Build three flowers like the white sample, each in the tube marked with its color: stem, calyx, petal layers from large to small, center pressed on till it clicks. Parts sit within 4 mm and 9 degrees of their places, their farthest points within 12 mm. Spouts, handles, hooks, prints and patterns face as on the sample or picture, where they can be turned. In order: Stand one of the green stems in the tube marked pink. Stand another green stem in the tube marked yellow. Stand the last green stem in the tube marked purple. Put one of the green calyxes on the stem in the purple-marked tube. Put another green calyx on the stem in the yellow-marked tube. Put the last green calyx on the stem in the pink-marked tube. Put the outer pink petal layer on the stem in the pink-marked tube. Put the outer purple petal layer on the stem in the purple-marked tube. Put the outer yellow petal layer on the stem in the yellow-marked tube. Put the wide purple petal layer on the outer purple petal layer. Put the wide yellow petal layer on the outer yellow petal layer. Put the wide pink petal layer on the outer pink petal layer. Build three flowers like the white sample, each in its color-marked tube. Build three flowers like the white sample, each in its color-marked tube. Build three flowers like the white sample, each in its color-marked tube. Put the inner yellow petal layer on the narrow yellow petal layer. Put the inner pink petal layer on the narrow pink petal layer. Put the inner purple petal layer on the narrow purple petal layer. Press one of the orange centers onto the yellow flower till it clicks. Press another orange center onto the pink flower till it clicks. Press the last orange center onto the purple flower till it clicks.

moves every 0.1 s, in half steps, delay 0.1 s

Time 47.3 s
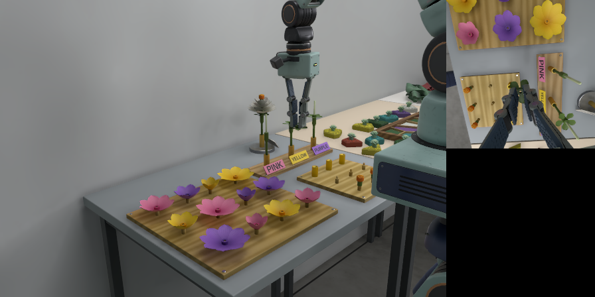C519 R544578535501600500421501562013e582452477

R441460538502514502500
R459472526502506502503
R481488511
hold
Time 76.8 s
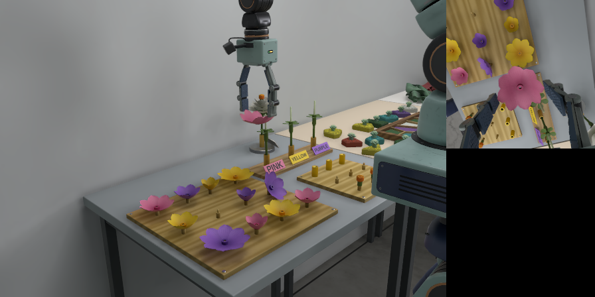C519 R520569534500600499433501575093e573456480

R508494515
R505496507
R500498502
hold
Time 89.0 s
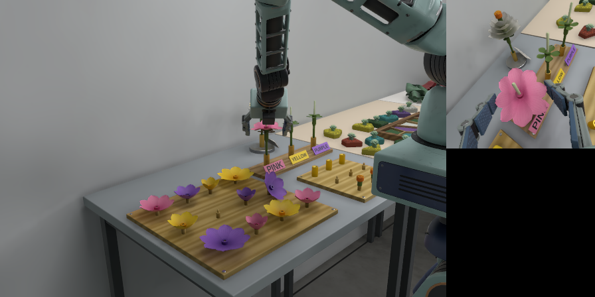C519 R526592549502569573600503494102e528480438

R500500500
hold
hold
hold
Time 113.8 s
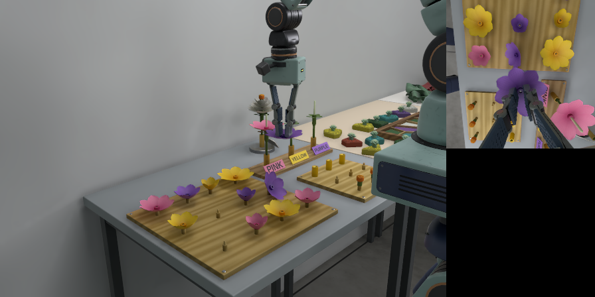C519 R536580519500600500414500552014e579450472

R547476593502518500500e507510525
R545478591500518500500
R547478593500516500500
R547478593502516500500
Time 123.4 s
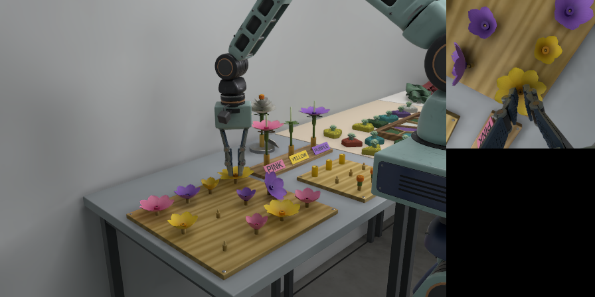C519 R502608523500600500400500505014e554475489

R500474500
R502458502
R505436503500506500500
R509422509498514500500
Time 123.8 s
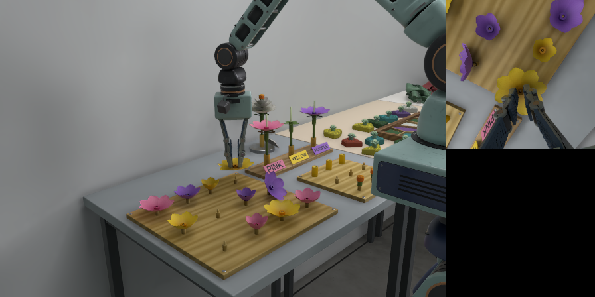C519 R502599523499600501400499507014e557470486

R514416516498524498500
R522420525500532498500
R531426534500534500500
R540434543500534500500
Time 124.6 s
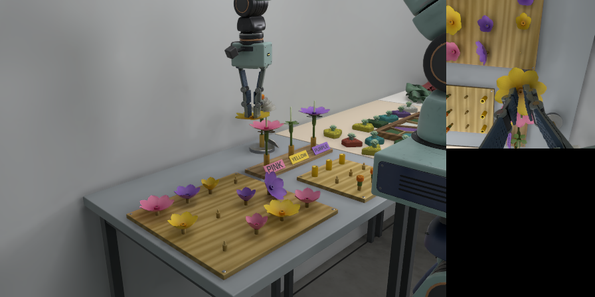C519 R519571540500600500415500552014e570459482

R559484565500534500500
R559492565500532500500
R559498565500530500500
R550502554502522500500
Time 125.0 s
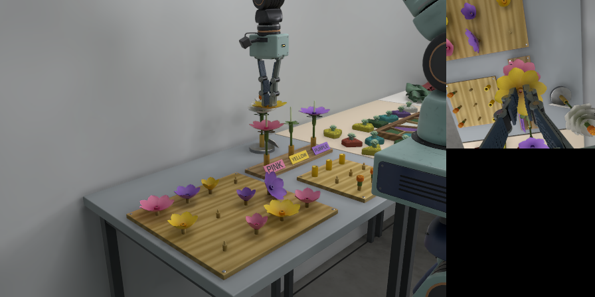C519 R531568555499600499430500571014e574461487

R538504539502512500500
R521502523
hold
hold
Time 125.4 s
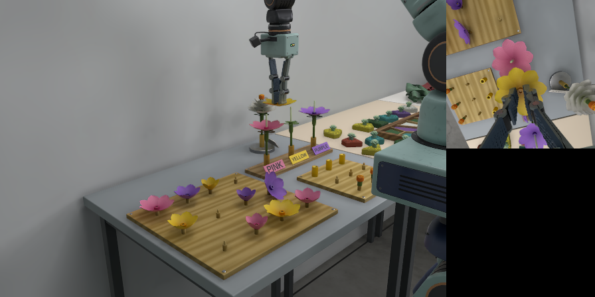C519 R537569561499600500434500575014e575463490

hold
hold
R512500513
R525502523
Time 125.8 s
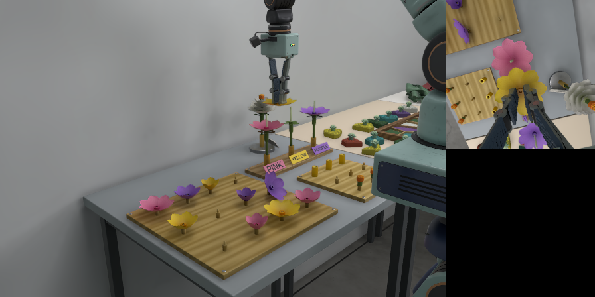C519 R538569561500600500434499575014e575463490

R537504531
R539506535
R532506530
R523508521
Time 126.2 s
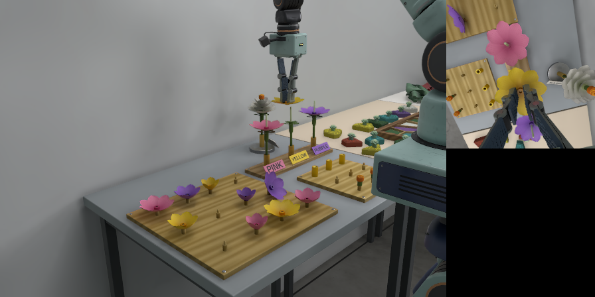C519 R546570568499600500434500575014e578465494

R512510511
R503514504
R500518500
R502520498
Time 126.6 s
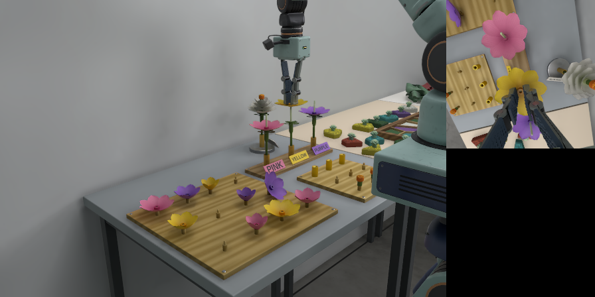C519 R547573570500600500434500575014e579466496

R502528498
R502534498
R502538498
R504536497
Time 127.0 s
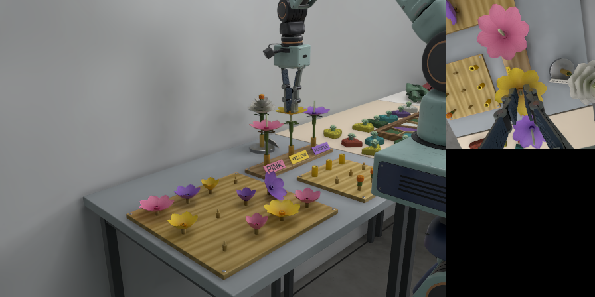C519 R547580569500600500434500575014e578469498

R502528500
R502516500
R500508498
R500502498
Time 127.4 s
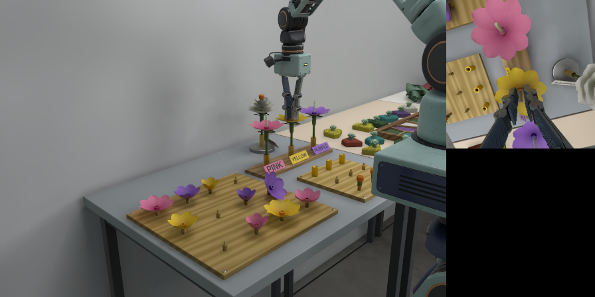C519 R548584569500600500434499575014e578470499

hold
hold
hold
hold
R500502500500500500510
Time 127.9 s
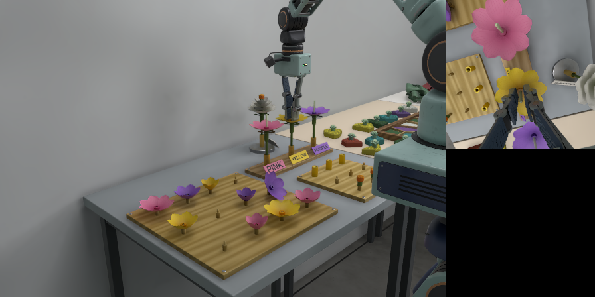C519 R548584569500600500434499575014e578470499

R500502500500500500508
hold
hold
R502500498
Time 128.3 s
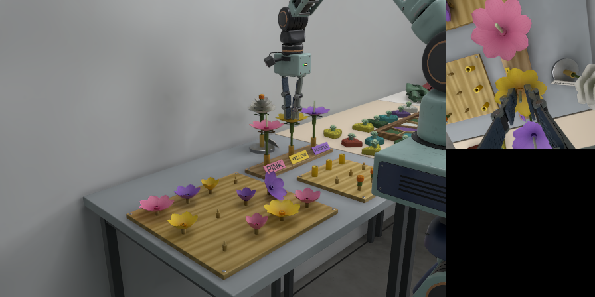C519 R548584569499600501434499575021e578470499

R502496498
R500482500
R500464500
R500454500
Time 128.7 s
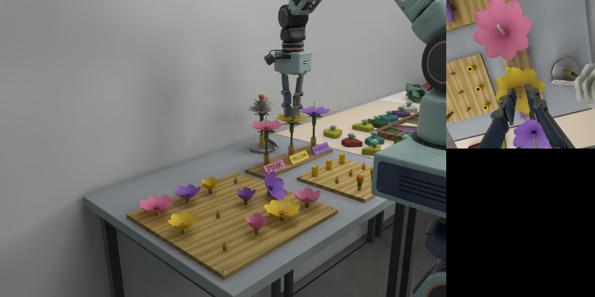C519 R548581569500600500434499575022e578469498

R500460500
R498476502
R498490502
hold
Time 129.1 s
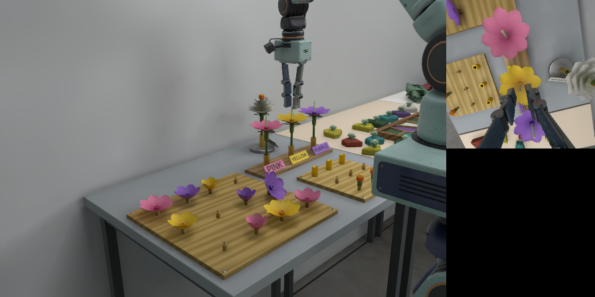C519 R548574569500600501434499575022e579466496

hold
hold
R499484494498502500485
R496470486498506500500
R491468463500518500500
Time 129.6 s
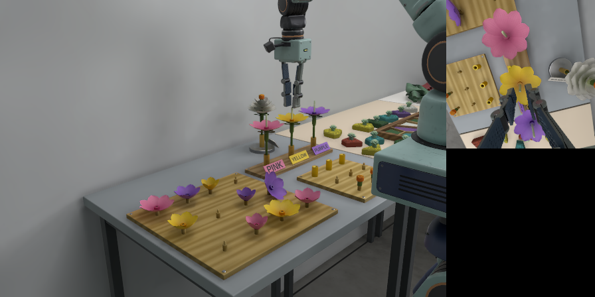C519 R548571569499600500434500576015e579465494

R484478440500528500500
R478492430500532500500
R480506430500536498500
R481516432500536498500
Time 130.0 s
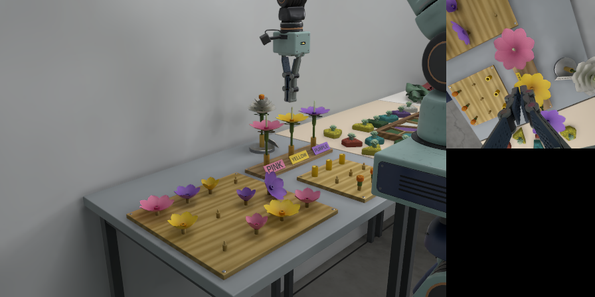C519 R544568558499600500449499586003e579459486

R479520432500536500500
R481524432500534500500e483484462
R481528432498534500500
R479528434498534500500
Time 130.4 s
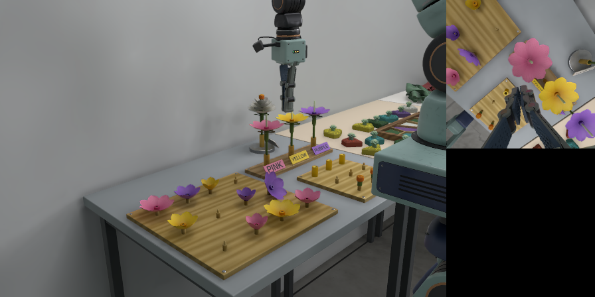C519 R540572542500600501474499597003e576454477

R481530438500536500500
R481532436500536500500
R481534438500534500500
R481534438500534500500
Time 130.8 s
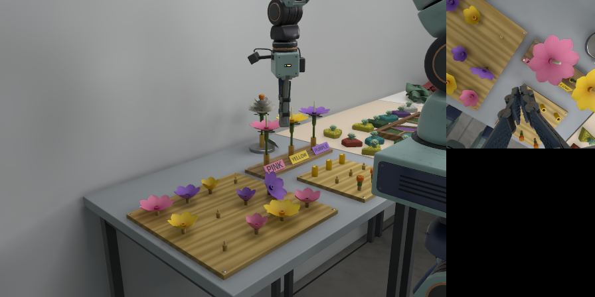C519 R536579528500600500501500600003e573452471

R481536438500536500500
R483538438500536500500
R484540440498534500500
R482542440498532500500
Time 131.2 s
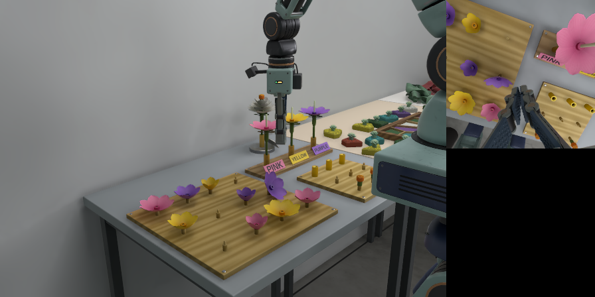C519 R532587514500600501528499596003e568452467

R482544444500530500500
R488540455500520500500
R492532471
R490532489
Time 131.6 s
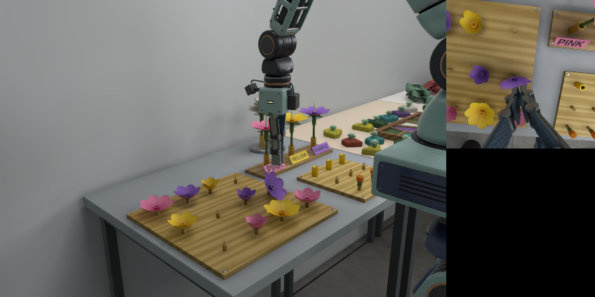C519 R528597501500600500548500588003e560455464

R490532501
R489522506500500500500
R489506506
R487500506
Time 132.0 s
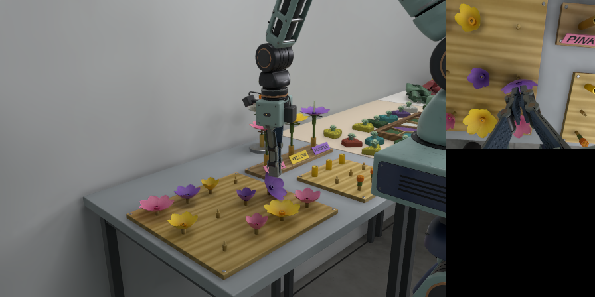C519 R526603501500600500548500588003e557458466

R487500508
R487502508
R489504506
R489506506
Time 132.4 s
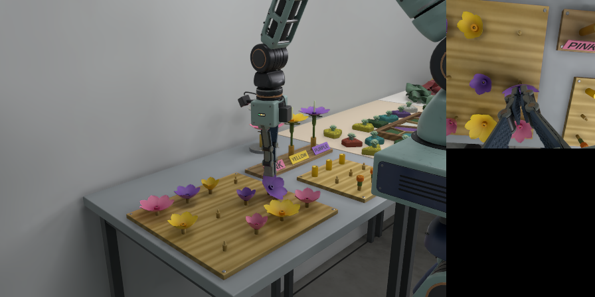C519 R523603503500600500548500588003e556459467

R489508508
R491508507
R491508505
R491510505
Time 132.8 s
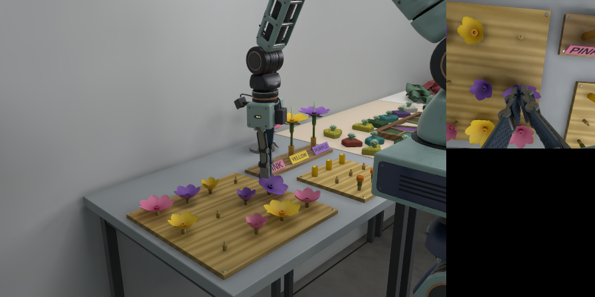C519 R521605504500600500548500588003e553462469

R492510503
R498500500
R506490497
R515486492
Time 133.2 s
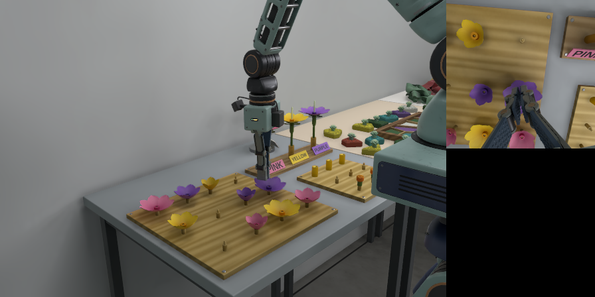C519 R520606505500600500548500588003e552463469

R521488489
R515492492
hold
hold
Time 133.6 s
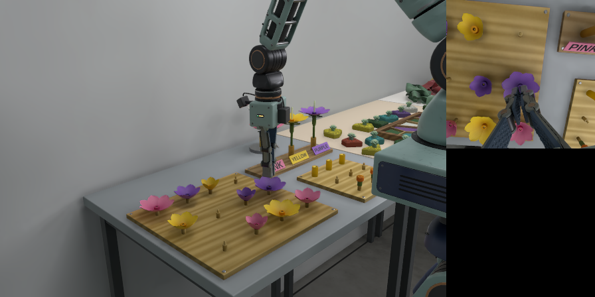C519 R523603503500600500548500588003e555460467

hold
hold
hold
hold
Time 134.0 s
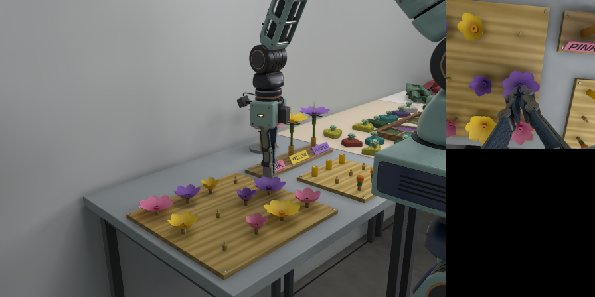C519 R523603503500600500548500588003e555460467

hold
hold
hold
hold
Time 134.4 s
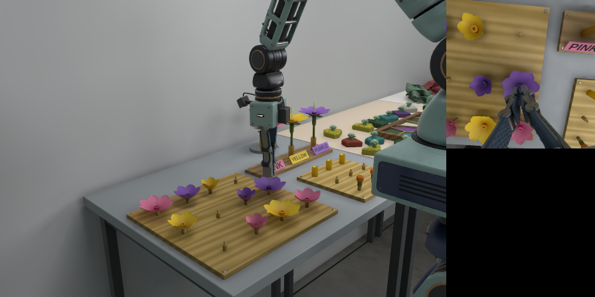C519 R523603503500600500548500588003e555460467

hold
hold
hold
hold
